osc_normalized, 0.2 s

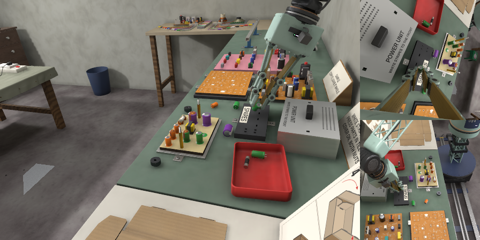R 752 -628 69, -21 37 -91, -17 90 40, 16. Camera -7 -659 417, 82 32 -48, 32 -94 -9

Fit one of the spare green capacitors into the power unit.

[-0.027, -0.014, 0.012, -0.255, 0.315, -0.146, 0.91]
